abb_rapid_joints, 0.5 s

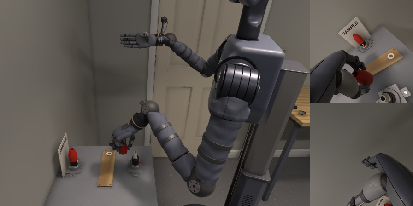R joints 22 49 -6 124 -112 35 -78, 542 -177 517, 27 95 17, 95 -23 -20, 96, tips 15 -12 123, 21 106 124, 4 106 125, -13 107 122, -28 104 102. L joints 4 14 -28 123 -15 -96 48, 444 160 127, 1 -1 -100, -92 -38 0, 29, tips 15 -22 124, 24 -67 125, 6 -67 125, -10 -41 57, -22 -41 52. Torso joints 858. Base. Camera 144 831 741, 22 -85 -47, -96 -28 6
T_ROB_R: MoveAbsJ [22.5,48.6,-6.4,123.8,-111.8,35.3,-77.5], vmax, fine, tool0;
T_ROB_R: g_MoveTo 96.0;
T_ROB_R: Set_thumb [14.9,-12.1,123.1];
T_ROB_R: Set_index [21.1,105.7,124.2];
T_ROB_R: Set_middle [3.9,106.3,125.3];
T_ROB_R: Set_ring [-12.6,106.7,121.6];
T_ROB_R: Set_little [-28.1,104.4,102.2];
T_ROB_L: MoveAbsJ [3.8,13.6,-27.6,123.0,-14.8,-95.7,48.3], vmax, fine, tool0;
T_ROB_L: g_MoveTo 29.4;
T_ROB_L: Set_thumb [15.2,-22.2,124.2];
T_ROB_L: Set_index [24.4,-66.6,125.5];
T_ROB_L: Set_middle [6.3,-66.6,125.5];
T_ROB_L: Set_ring [-9.7,-40.5,57.2];
T_ROB_L: Set_little [-21.7,-40.8,51.7];
Set_torso [858.4];
Set_base [0.0,0.0,0.0];

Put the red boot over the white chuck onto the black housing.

T_ROB_R: MoveAbsJ [22.6,48.5,-6.5,123.9,-112.1,35.4,-77.4], vmax, fine, tool0;
T_ROB_L: MoveAbsJ [2.2,-2.7,-34.0,115.7,-42.9,-115.0,74.5], vmax, fine, tool0;
T_ROB_L: g_MoveTo 14.7;
T_ROB_L: Set_thumb [16.5,-38.7,120.6];
T_ROB_L: Set_index [23.0,-58.5,123.3];
T_ROB_L: Set_middle [5.9,-58.4,122.7];
T_ROB_L: Set_ring [-10.6,-43.2,55.6];
T_ROB_L: Set_little [-21.6,-41.8,50.9];
Set_base [-0.2,0.0,0.0];
